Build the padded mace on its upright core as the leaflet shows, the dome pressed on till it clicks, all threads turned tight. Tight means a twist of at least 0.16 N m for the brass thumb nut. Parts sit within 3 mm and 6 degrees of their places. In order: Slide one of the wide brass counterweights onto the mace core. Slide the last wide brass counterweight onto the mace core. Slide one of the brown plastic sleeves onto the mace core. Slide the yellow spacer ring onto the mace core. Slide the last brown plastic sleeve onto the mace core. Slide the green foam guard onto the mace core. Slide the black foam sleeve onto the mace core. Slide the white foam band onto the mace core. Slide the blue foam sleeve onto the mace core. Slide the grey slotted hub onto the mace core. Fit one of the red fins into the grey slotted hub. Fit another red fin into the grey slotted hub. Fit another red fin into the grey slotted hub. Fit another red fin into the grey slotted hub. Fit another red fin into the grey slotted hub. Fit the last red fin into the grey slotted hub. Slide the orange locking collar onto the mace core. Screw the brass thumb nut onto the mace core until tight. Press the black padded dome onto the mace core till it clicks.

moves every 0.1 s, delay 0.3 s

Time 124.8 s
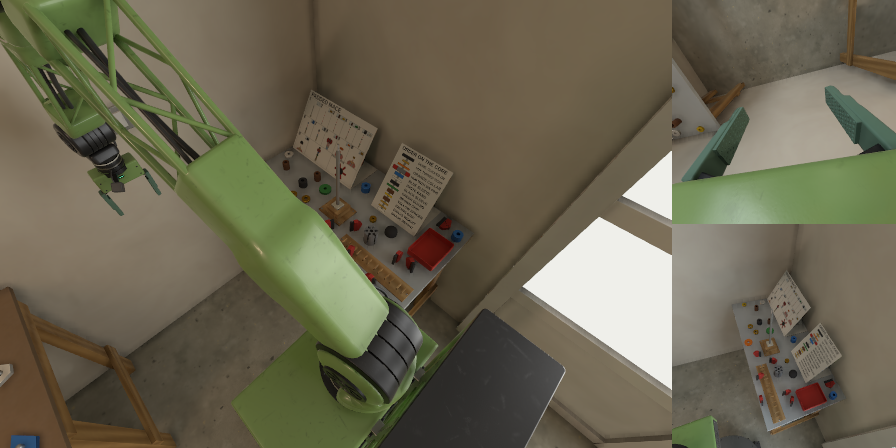C553 R354678403500600500429500430104e409521364

hold
B500500495
B500499481
B500498464
B500496450
B500496440
B500496436
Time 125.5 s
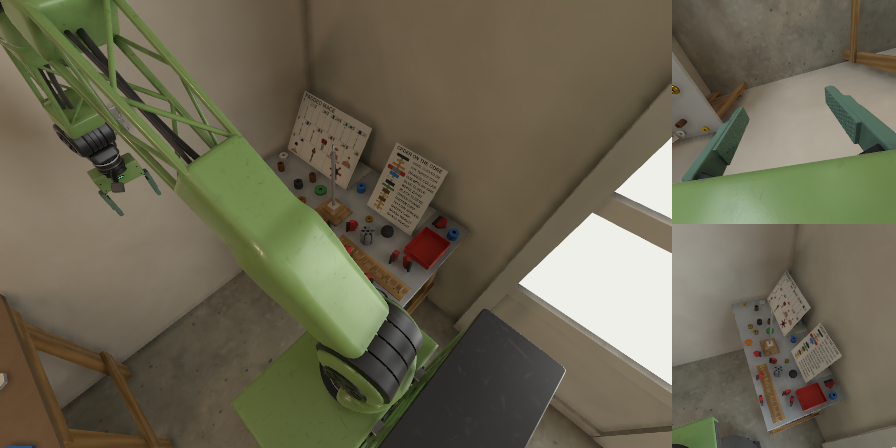C553 R354678403500600500429500430104e408521362

B501496439
B501497447
B500498460
B500499476
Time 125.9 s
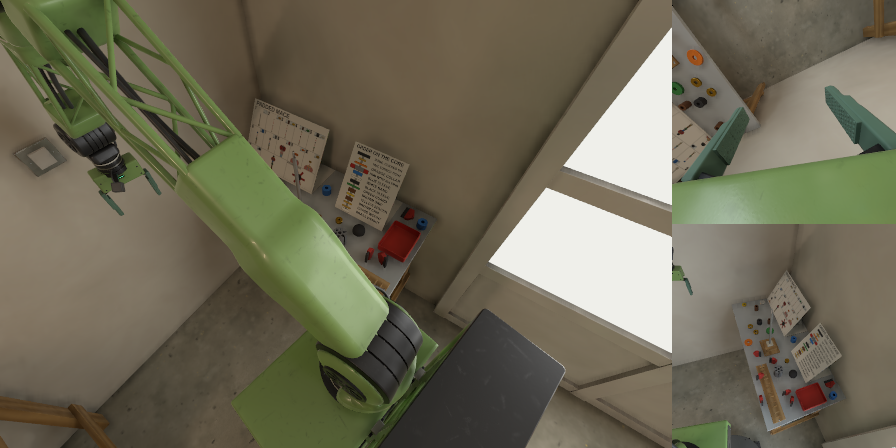C553 R354678403500600500429500430104e409521364

hold
hold
hold
hold
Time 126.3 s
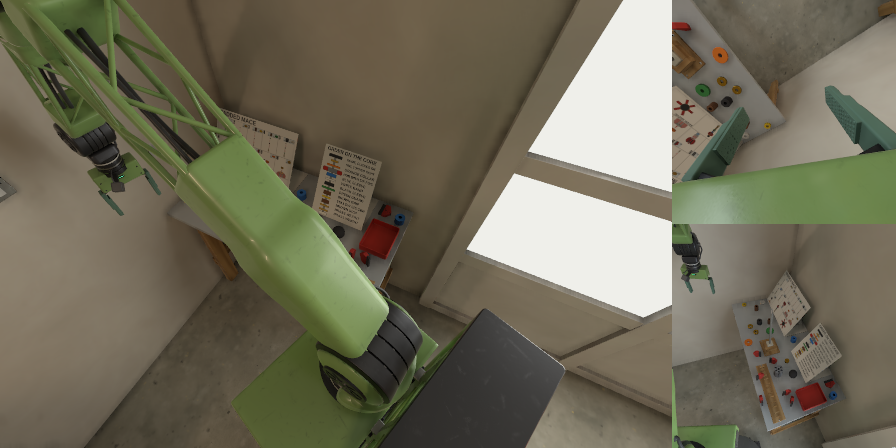C553 R354678403500600500429500430104e409521364

hold
R503498504
R506499510500499500500
R511511517498496498500
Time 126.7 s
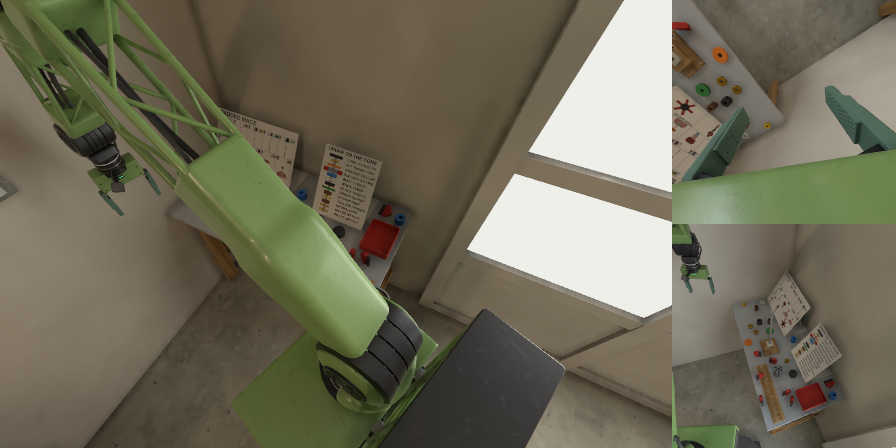C553 R354678403500600500429500430104e409521364

R515526523496491496500
R518538526494485493500
R521541527493480490495
R521543527493477487500
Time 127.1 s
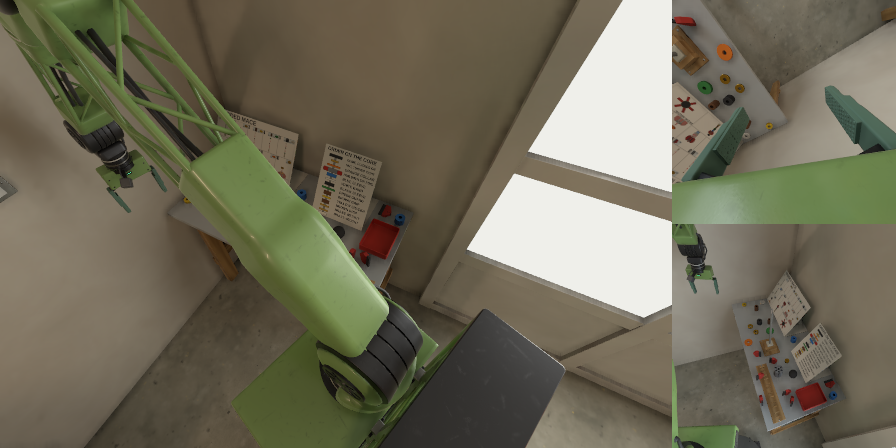C553 R358681409502600498432500427104e410522368

R522543527493474485484
R521542527494472483500
R521541527496472482481
R521541528499472482500
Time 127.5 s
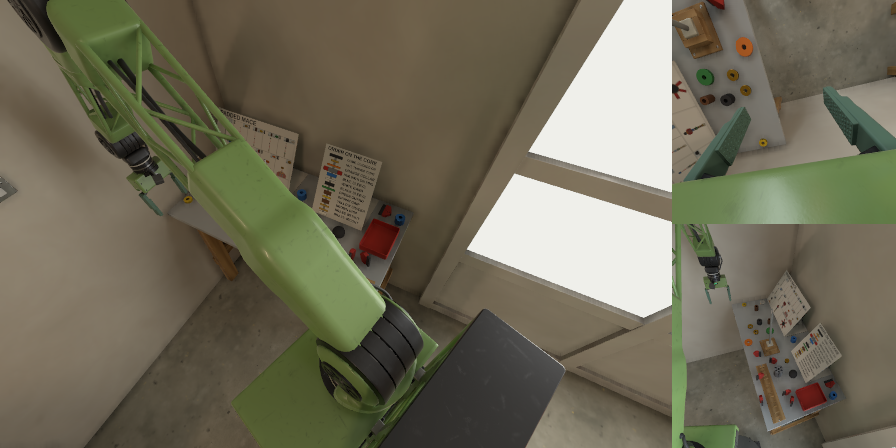C553 R368702422524597490464500407092e403546385

R520541529500472482482
R519542530502472482500
R518543531504472483490
R516543531506474485500
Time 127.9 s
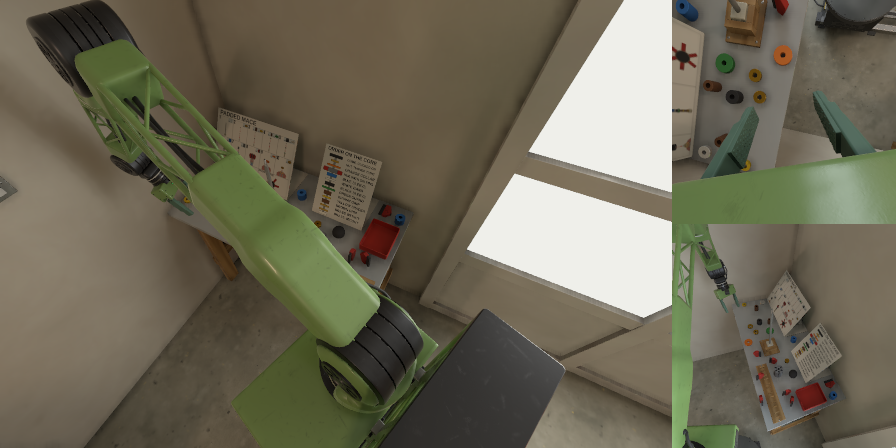C553 R377718433548588500501499400071e396563391

R515543530507478487500
R513543527505483491500
R511540523504488494500
R508530516
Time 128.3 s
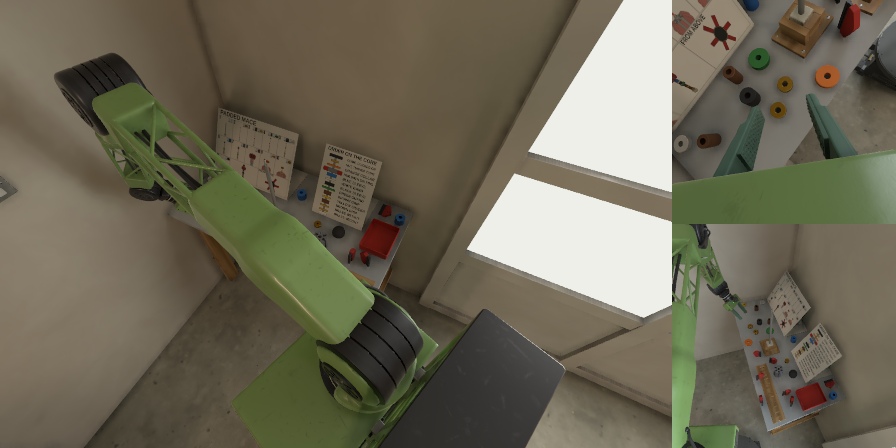C553 R386739448564572529542499409056e387592395

R504521509
R501510504
hold
hold
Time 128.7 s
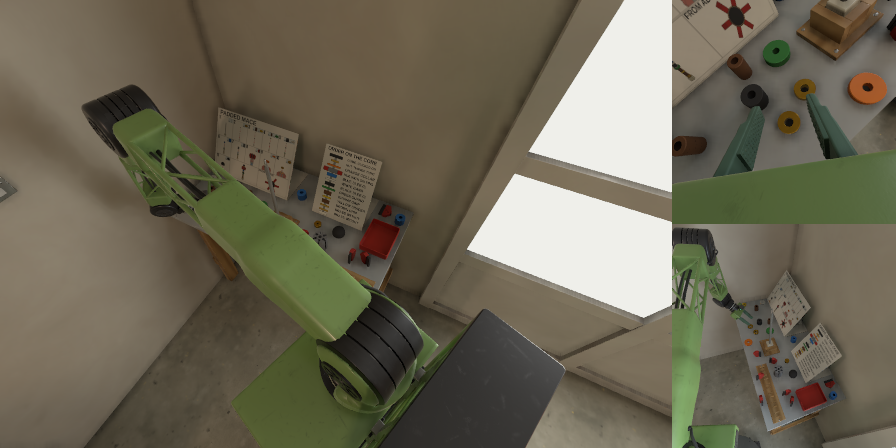C553 R389753456564567538551499414056e386606399

hold
hold
hold
hold
